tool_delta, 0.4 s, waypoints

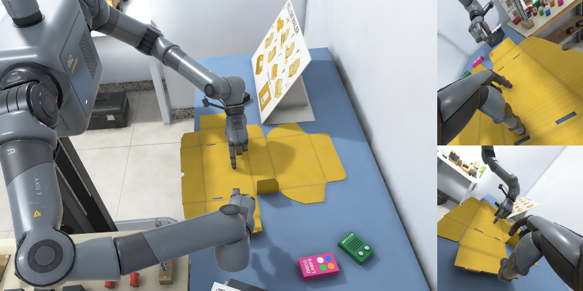R -10 851 548, 8 91 40, 19 -41 89, 35, tips 19 12 114, 27 83 116, 6 44 75, -13 40 67. L -18 916 828, 1 100 -2, -13 2 99, 59, tips 16 4 124, 28 -96 126, 6 -45 63, -14 -42 57. Base. Camera 932, -6 72 69, 100 8 0

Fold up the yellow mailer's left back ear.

R499508499501500500508t498493506i500505506m500500500r500500500 L500504501499501500478t501486503i499514502m500500500r500500500 B500500499
